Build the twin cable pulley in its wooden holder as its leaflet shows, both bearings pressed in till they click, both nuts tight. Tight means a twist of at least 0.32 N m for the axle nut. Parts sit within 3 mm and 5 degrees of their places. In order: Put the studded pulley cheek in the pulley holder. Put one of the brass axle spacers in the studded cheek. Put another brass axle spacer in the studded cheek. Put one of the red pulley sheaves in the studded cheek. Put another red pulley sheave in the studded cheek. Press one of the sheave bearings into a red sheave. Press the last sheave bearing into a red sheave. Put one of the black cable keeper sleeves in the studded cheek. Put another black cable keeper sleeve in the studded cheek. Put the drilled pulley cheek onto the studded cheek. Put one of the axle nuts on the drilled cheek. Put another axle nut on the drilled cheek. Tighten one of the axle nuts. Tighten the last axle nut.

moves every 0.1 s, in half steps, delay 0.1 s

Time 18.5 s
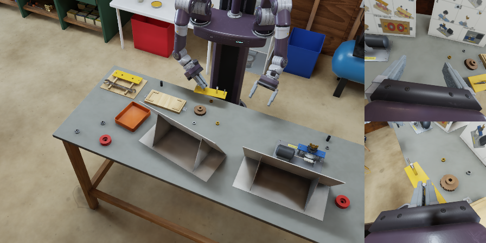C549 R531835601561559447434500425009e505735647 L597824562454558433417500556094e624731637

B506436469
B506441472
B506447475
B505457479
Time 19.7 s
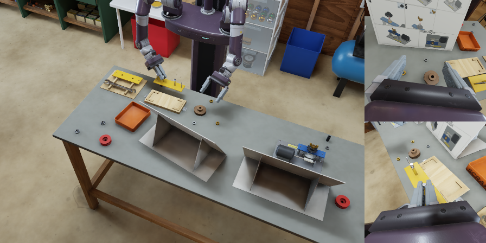C549 R478835617553559439425500434009e454735668 L538824569445558440426499567094e570731641

R492504479501500497500
R488510453504498494500
R483516434508498493500
R479516424508498493500
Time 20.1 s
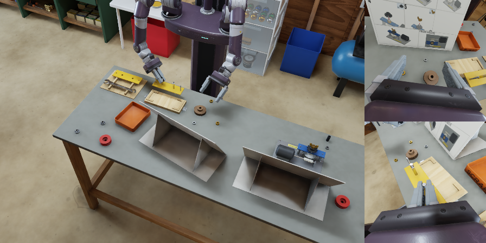C549 R476837610556559442426504433009e453737665 L537824569445558440426500567094e570731641

R482516436507500495500
R487514454505500496500
R493514475
R496514491501500497500
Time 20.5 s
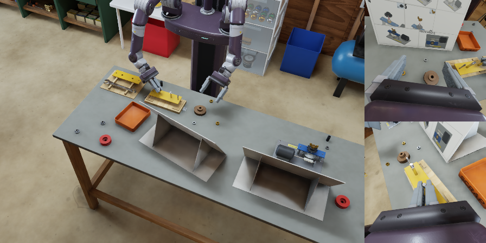C549 R472842597558561446427510433009e453745658 L537824569445558440426500567094e570731641

R500512500
R501508502
R501502502
hold
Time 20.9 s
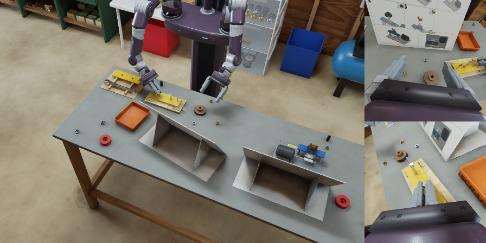C549 R472845596558561446427511433009e452749657 L537824569445558440426500567094e570731641

hold
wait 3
R501498502
R503502501
R503504501
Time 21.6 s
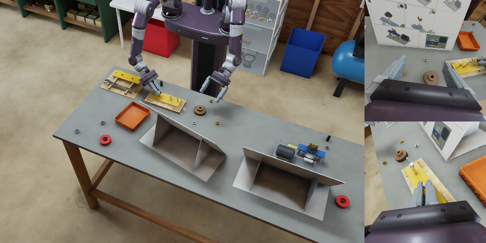C549 R472845596558561446427511433009e452749657 L537824569445558440426500567094e570731641

R501504502499502498500
R498502501
R497498499
R497498499497500499500
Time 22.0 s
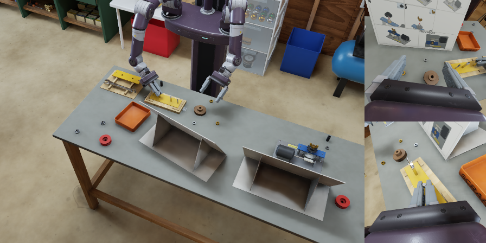C549 R472847596558561445426511434009e452751656 L537824569445558440426500567094e570731641

R499498498
R500500500494500500500
R501500504490500502500
R501502504488500502500
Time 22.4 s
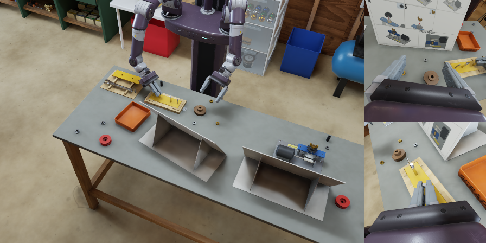C549 R472847596557560444426507433009e452751656 L537824569445558440426500567094e570731641

R502502506490500502500
R501502504494500500500
R501500504497500499500
hold
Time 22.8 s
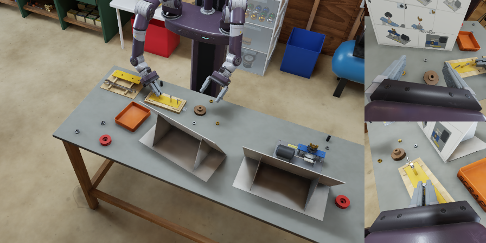C549 R472847596555558440426501433009e452752657 L537824569445558440426500567094e570731641

hold
hold
R499496503499500498500
hold
hold
R501496502
R499496503
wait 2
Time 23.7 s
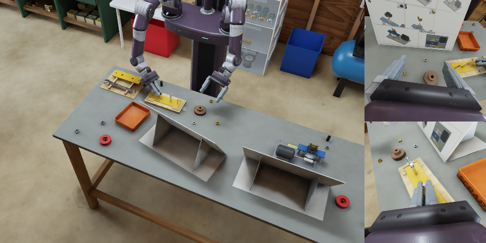C549 R472847596555558440426501433009e452752657 L537824569445558440426500567094e570731641

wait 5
R501498502500500500510 L501498502500500500460
R501498502500500500509 L501498502500500500460
L501498502500500500460
L499498503500500500480
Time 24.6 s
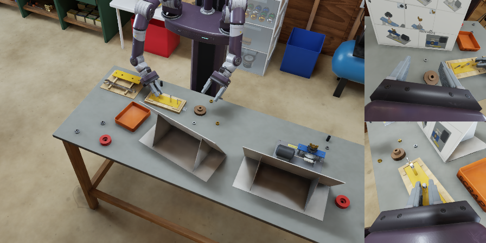C549 R472847596555558440426501433018e452752657 L537824569445558440426499567049e570731641

hold
hold
R501496502 L503500503
R501476502 L521510505
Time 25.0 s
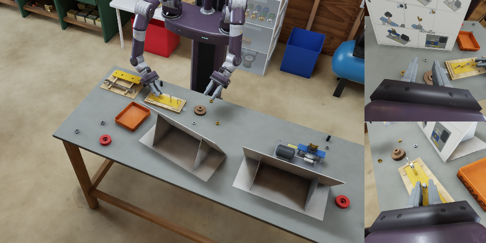C549 R472847596555558440426501433018e452752657 L537824569445558440426499567038e570731641

R503454503 L541522506500498500500
R519440510500498500500 L563534508500494500500
R537440518499492498500 L577542511497494499500
R566462532499484498500 L577544511497494499500
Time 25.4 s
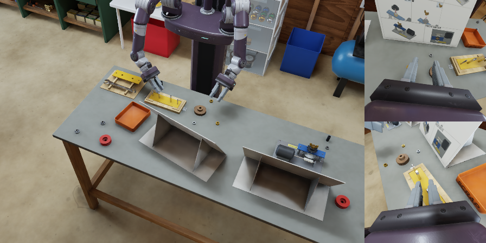C549 R474838597556558440427501432018e454744659 L547830570446558438424499565038e574734639

R593486548499476498500 L570542510
R609500555497472499500 L559534507500496500500
R613504555497470499500 L548526507502496499500
R611508549499472498500 L533518507501496497500
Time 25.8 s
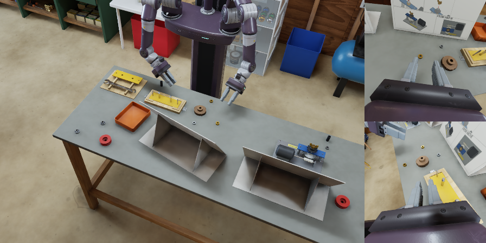C549 R494835607565557450439500421018e462738660 L561838572448557437423499564038e583741636

R604510537499478498500 L521512505
R594514515499484498500 L511506502
R581516493499490498500 L503500503
R564516482
